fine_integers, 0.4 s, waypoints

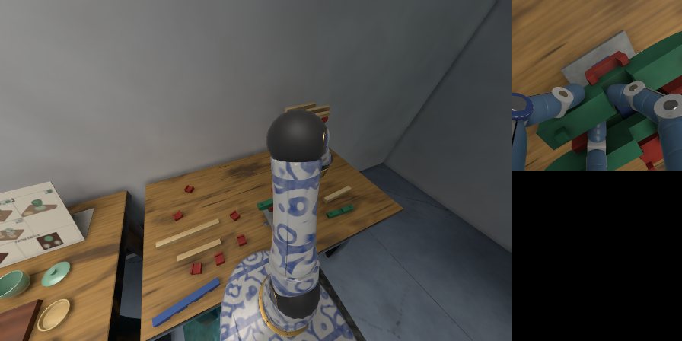R 318 -209 183, -1 19 -98, 87 48 8, 23, tips 0 -21 146, 16 9 146, -17 10 146. Base. Head -24 45. Camera 14 118 802, 65 -29 -70, -41 -91 0
31785,-20939,18297,-15299,-26162,-2406,2345,0,-2075,14584,1621,885,14566,-1735,987,14571,0,0,0,-4216,7817

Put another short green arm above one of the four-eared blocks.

31881,-20979,18378,-15298,-26161,-2408,2523,0,-2196,14587,1735,945,14570,-1852,1051,14582,-1,-2,0,-4221,7821
